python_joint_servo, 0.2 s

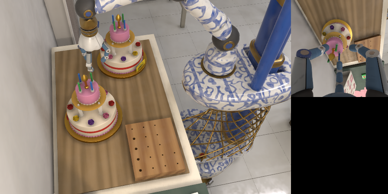R joints 5 35 13 65 -8 79 -124, 614 23 343, 3 0 -100, -66 75 -2, 59, tips 0 -39 146, 32 19 146, -32 19 147. Torso joints 534. Base. Camera 580 899 1217, -12 -60 -79, -98 19 0
arm.servo_j([0.089, 0.612, 0.231, 1.129, -0.138, 1.382, -2.173])
arm.gripper.move(0.059)
arm.move_thumb(0.000, -0.039, 0.146)
arm.move_index(0.032, 0.019, 0.146)
arm.move_middle(-0.032, 0.019, 0.147)
torso.move(0.534)
base.move(0.000, 0.000, 0.000)

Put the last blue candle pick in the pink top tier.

arm.servo_j([0.119, 0.467, 0.225, 1.355, -0.107, 1.305, -2.187])
arm.gripper.move(0.074)
arm.move_thumb(0.000, -0.045, 0.146)
arm.move_index(0.038, 0.022, 0.146)
arm.move_middle(-0.039, 0.022, 0.147)
